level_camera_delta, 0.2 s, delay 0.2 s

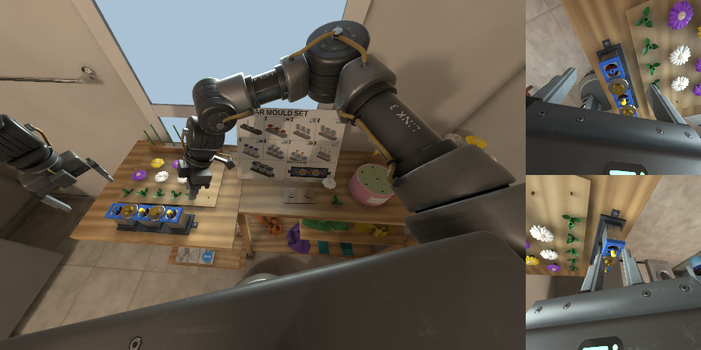R -217 456 274, -40 89 -20, 44 0 -90, 28. L -515 447 265, 0 100 0, 59 0 80, 110. Base. Head -11 54. Camera 649, 0 81 59, 100 0 0

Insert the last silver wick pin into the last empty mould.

R628498546505500491500 L500500500 B500500500
